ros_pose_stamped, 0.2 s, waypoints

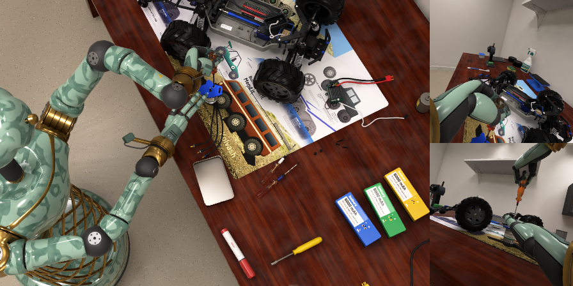R 335 321 776, -21 70 -68, 58 65 49, 24, tips 46 87 63, 22 120 81, 4 127 88. L 420 409 969, 63 55 -55, 72 -68 13, 0, tips 13 -35 103, 15 -42 104, 6 -39 52. Camera 682 -333 2443, -13 34 -93, 95 31 -2
right_pose: {position: {x: 0.3353, y: 0.3206, z: 0.7760}, orientation: {x: -0.248, y: -0.883, z: -0.338, w: 0.212}}
right_gripper: {position: 0.0239}
right_thumb: {thumb_x: 0.0463, thumb_y: 0.0873, thumb_z: 0.0626}
right_index: {index_x: 0.0224, index_y: 0.1205, index_z: 0.0814}
right_middle: {middle_x: 0.0040, middle_y: 0.1270, middle_z: 0.0882}
left_pose: {position: {x: 0.4199, y: 0.4093, z: 0.9686}, orientation: {x: -0.795, y: -0.377, z: -0.457, w: 0.132}}
left_gripper: {position: 0.0000}
left_thumb: {thumb_x: 0.0133, thumb_y: -0.0349, thumb_z: 0.1027}
left_index: {index_x: 0.0147, index_y: -0.0421, index_z: 0.1037}
left_middle: {middle_x: 0.0055, middle_y: -0.0388, middle_z: 0.0519}

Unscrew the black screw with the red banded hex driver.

right_pose: {position: {x: 0.3330, y: 0.3210, z: 0.7730}, orientation: {x: -0.250, y: -0.884, z: -0.331, w: 0.216}}
right_gripper: {position: 0.0222}
right_thumb: {thumb_x: 0.0464, thumb_y: 0.0872, thumb_z: 0.0626}
right_index: {index_x: 0.0225, index_y: 0.1204, index_z: 0.0815}
right_middle: {middle_x: 0.0009, middle_y: 0.1232, middle_z: 0.0909}
left_pose: {position: {x: 0.4202, y: 0.4080, z: 0.9693}, orientation: {x: -0.821, y: -0.317, z: -0.465, w: 0.097}}
left_thumb: {thumb_x: 0.0164, thumb_y: -0.0579, thumb_z: 0.0908}
left_index: {index_x: 0.0178, index_y: -0.0260, index_z: 0.0954}
left_middle: {middle_x: 0.0055, middle_y: -0.0379, middle_z: 0.0528}
